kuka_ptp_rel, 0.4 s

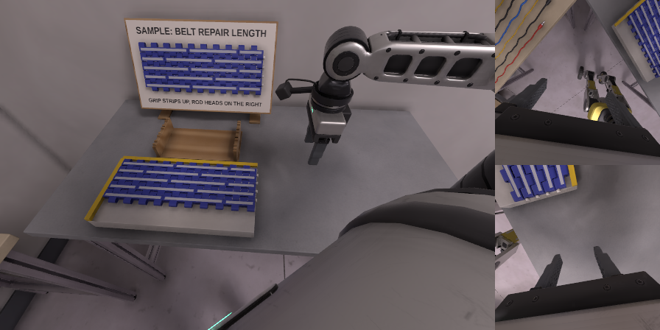R joints 86 88 -90 131 87 -86 -12, 305 -340 139, 0 0 -100, 81 -58 0, 60. L joints -4 112 42 123 -50 105 -132, 270 300 371, 0 0 -100, 0 -100 0, 110. Torso joints 465. Base. Head -32 51. Camera 105 -40 482, 54 -33 -78, -53 -85 0

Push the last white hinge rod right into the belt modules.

END
